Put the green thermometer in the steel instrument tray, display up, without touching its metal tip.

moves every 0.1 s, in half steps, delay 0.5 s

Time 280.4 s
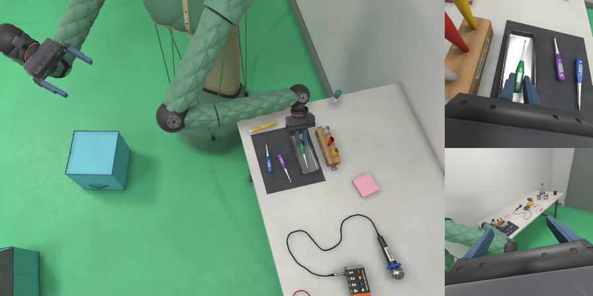C568 R388703384587525457456499410110e310795467 L565841389512573433402500482018e439782397

L502500500
hold
hold
L502498502500500500513
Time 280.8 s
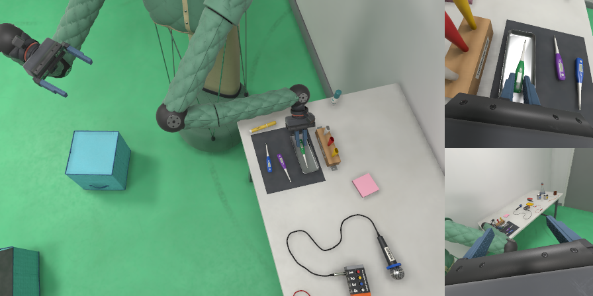C568 R388703384587525457456499410110e310795467 L565841389512573433402500482018e439783397

hold
hold
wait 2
L502492502
L502482502500500502500
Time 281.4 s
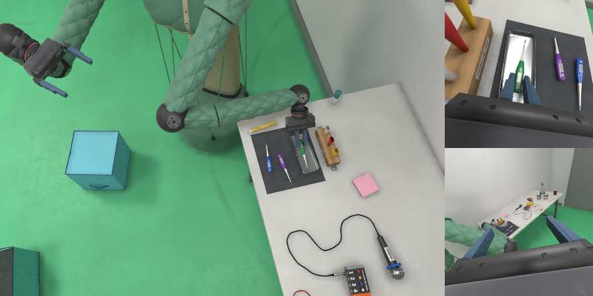C568 R388703384587525457456499410110e310795467 L565841389512573433402500482018e439782397

L502468502502500502500
L502454502504500502500
L501440506510500503500
L501430508516500502529
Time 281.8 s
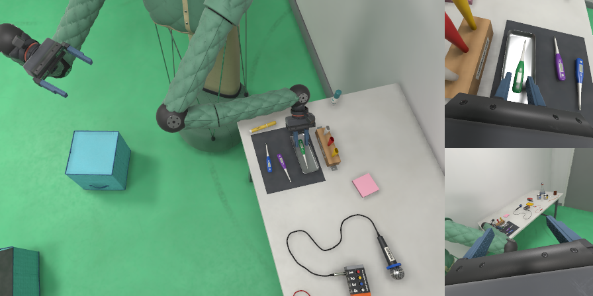C568 R388703384587525457456499410110e310795467 L565841389512573433402500482031e439782397

L501428510518500502500e495450470
L501432510516500502500e503426451
L503446508510500503500e506434457
L503462506e500460478
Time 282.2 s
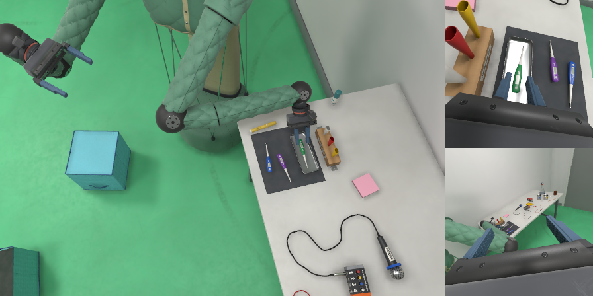C568 R388703384587525457456499410110e310795467 L565834389511575435402500483031e439780395

L502482504
hold
hold
hold
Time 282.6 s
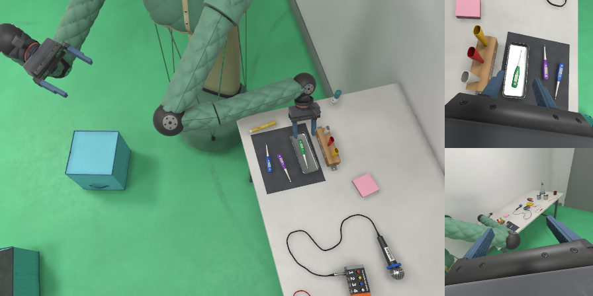C568 R388703384587525457456499410110e310795467 L564818391510582444402500482060e441767386

hold
hold
hold
hold
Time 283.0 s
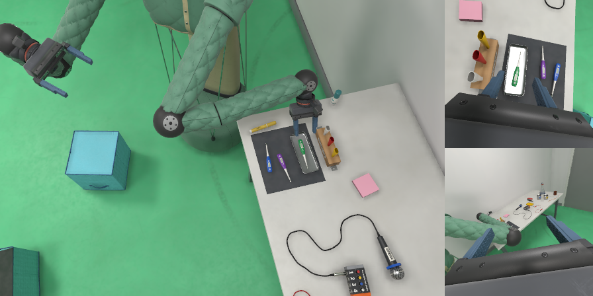C568 R388703384587525457456499410110e310795467 L564816391510583445402500482060e441766385

hold
hold
hold
hold
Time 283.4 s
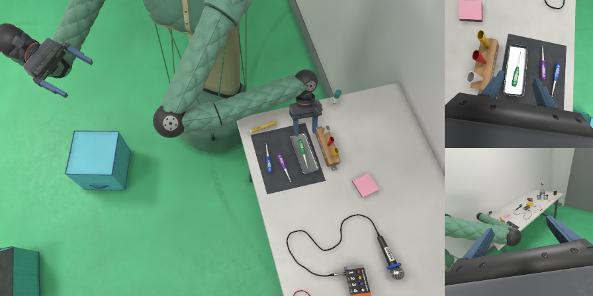C568 R388703384587525457456499410110e310795467 L564816391510583445402500482060e441766385

hold
hold
hold
hold
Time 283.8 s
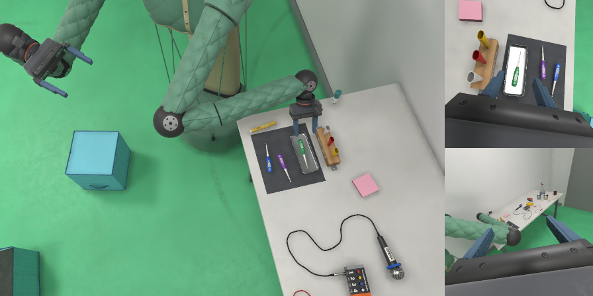C568 R388703384587525457456499410110e310795467 L564816391510583445402500482060e441766385

done
